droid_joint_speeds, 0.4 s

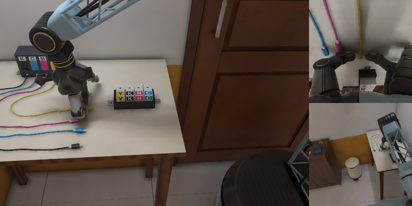R joints -3 70 -19 59 16 64 77, 877 -99 12, -19 -4 -98, -2 -100 5, 25, tips 0 -25 158, 30 123 159, 0 23 160, -30 123 159. Torso joints 530. Base. Camera 744 563 634, -10 -73 -67, -99 9 5

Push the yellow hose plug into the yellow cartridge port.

[0.00, 0.01, 0.00, 0.00, 0.00, -0.01, 0.00, 0.87, 0.000, 0.009, 0.000, 0.000, 0.000, 0.000, 0.000, -0.009, -0.001, 0.000, 0.000, 0.000, 0.000, 0.000, 0.000, 0.000]
